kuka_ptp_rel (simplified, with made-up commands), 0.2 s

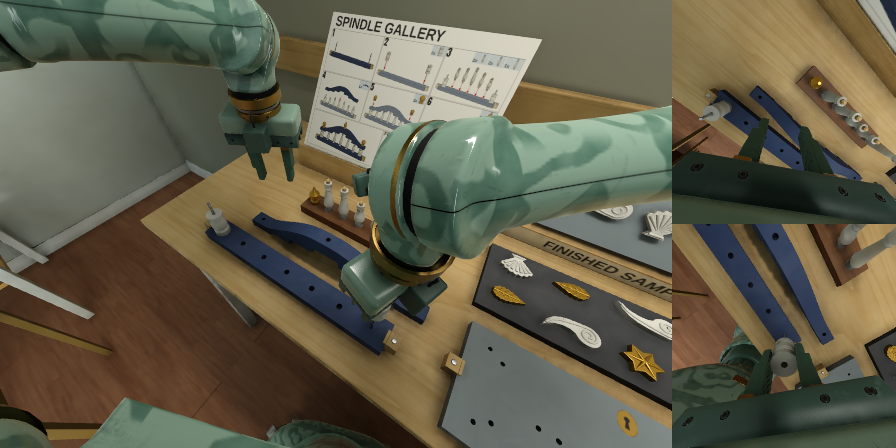R joints 113 16 -87 129 129 -106 98, 336 -10 142, 7 6 -100, 75 -66 1, 29. L joints 132 41 -114 104 135 -96 95, 523 205 168, 7 2 -100, 14 -99 -1, 42. Torso joints 221. Base. Head 13 50. Camera 193 17 450, 63 14 -76, 22 -98 0

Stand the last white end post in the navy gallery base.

R: PTP_REL {A1 -2.55, A2 -0.19, A3 -2.06, A4 0.68, A5 -4.12, A6 0.83, A7 0.38}
R: GRIP(0.5)
L: PTP_REL {A1 0.11, A2 0.05, A3 0.00, A4 0.14, A5 0.03, A6 -0.02, A7 0.09}
